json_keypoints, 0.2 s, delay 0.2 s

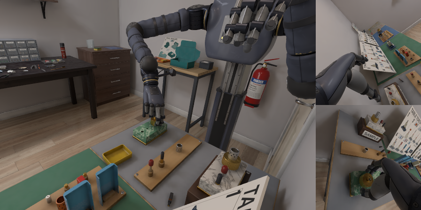R 490 -107 60, 0 -1 -100, 54 84 0, 47, tips 15 16 124, 23 78 126, 6 77 125, -10 40 65, -21 38 58. L 610 165 387, 17 0 -98, -98 0 -17, 96, tips 15 12 123, 21 -106 124, 4 -106 125, -13 -107 122, -28 -104 102. Camera 940 249 404, -71 -56 -44, -64 76 7
{"right": {"points": [489.7, -106.3, 179.9, 471.8, -135.1, 60.0, 508.1, -78.8, 59.8], "thumb": [15.1, 15.6, 124.3], "index": [23.4, 77.9, 125.7], "middle": [6.0, 77.4, 125.2], "ring": [-9.8, 39.9, 65.3], "little": [-21.1, 38.1, 58.0]}, "left": {"points": [588.9, 164.5, 505.6, 552.5, 164.6, 377.4, 666.7, 164.8, 397.5], "thumb": [15.1, 12.0, 123.1], "index": [21.1, -105.6, 124.2], "middle": [4.0, -106.2, 125.3], "ring": [-12.5, -106.9, 121.5], "little": [-28.2, -104.4, 102.2]}}

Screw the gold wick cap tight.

{"right": {"points": [490.8, -106.9, 180.7, 488.9, -140.8, 60.8, 493.9, -73.9, 60.6], "thumb": [14.4, 15.9, 124.3], "index": [23.3, 77.8, 125.8], "middle": [5.9, 76.7, 125.2], "ring": [-9.9, 39.8, 65.9], "little": [-21.1, 39.1, 59.0]}, "left": {"points": [589.0, 164.5, 505.6, 552.6, 164.6, 377.4, 666.8, 164.8, 397.4]}}
